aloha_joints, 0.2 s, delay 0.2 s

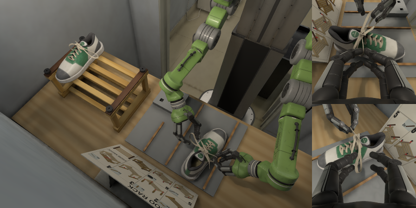R joints 1 -35 80 52 68 -87 47, 535 -46 118, 39 64 -67, 88 -47 7, 26, tips 18 -22 147, 18 21 147, -18 24 146, -18 -33 147. L joints 9 1 64 26 86 -122 35, 550 98 101, -1 -70 -71, -100 2 0, 0, tips 19 5 144, 18 -10 144, -18 -8 147, -18 8 146. Torso joints 748. Base. Camera 880 50 1024, -39 -30 -87, -55 84 -4
[0.162, 0.018, 1.126, 0.455, 1.504, -2.122, 0.617, 0.00, 0.019, 0.005, 0.144, 0.018, -0.010, 0.144, -0.018, -0.008, 0.147, -0.018, 0.008, 0.146, 0.022, -0.608, 1.403, 0.903, 1.182, -1.525, 0.815, 0.21, 0.018, -0.022, 0.147, 0.018, 0.021, 0.147, -0.018, 0.024, 0.146, -0.018, -0.033, 0.147, 0.748, 0.000, 0.000, 0.000]

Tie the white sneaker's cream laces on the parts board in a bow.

[0.163, 0.016, 1.127, 0.456, 1.504, -2.122, 0.617, 0.00, 0.019, -0.005, 0.139, 0.018, 0.004, 0.138, -0.018, -0.008, 0.147, -0.018, 0.008, 0.146, 0.018, -0.635, 1.412, 0.922, 1.179, -1.522, 0.818, 0.21, 0.018, -0.021, 0.147, 0.018, 0.021, 0.147, -0.018, 0.024, 0.146, -0.018, -0.041, 0.147, 0.748, 0.000, 0.000, 0.000]
